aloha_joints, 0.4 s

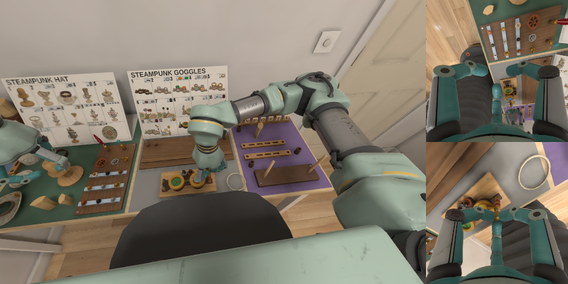R joints 85 19 -94 125 -131 106 51, 349 -30 901, 0 0 -100, -93 -37 0, 9, tips 0 -13 132, 11 6 132, -11 6 132. L joints 96 77 -78 127 -125 129 22, 346 374 1034, 0 0 -100, 96 29 0, 36, tips 0 26 132, 23 -13 132, -23 -13 133. Torso joints 361. Base. Head -8 52. Camera 100 -8 1389, 61 -9 -79, -14 -99 0
[1.671, 1.341, -1.360, 2.218, -2.179, 2.256, 0.382, 0.25, 0.000, 0.026, 0.132, 0.023, -0.013, 0.132, -0.023, -0.013, 0.133, 1.488, 0.328, -1.647, 2.176, -2.285, 1.858, 0.886, 0.06, 0.000, -0.013, 0.132, 0.011, 0.006, 0.132, -0.011, 0.006, 0.132, 0.361, 0.000, 0.000, 0.000, -0.140, 0.907]

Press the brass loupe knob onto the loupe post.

[1.672, 1.341, -1.360, 2.218, -2.179, 2.256, 0.382, 0.25, 0.000, 0.025, 0.132, 0.022, -0.013, 0.132, -0.022, -0.013, 0.133, 1.464, 0.328, -1.668, 2.176, -2.313, 1.843, 0.896, 0.00, 0.000, -0.002, 0.124, -0.002, -0.003, 0.120, 0.002, -0.002, 0.121, 0.361, 0.000, 0.000, 0.000, -0.139, 0.907]
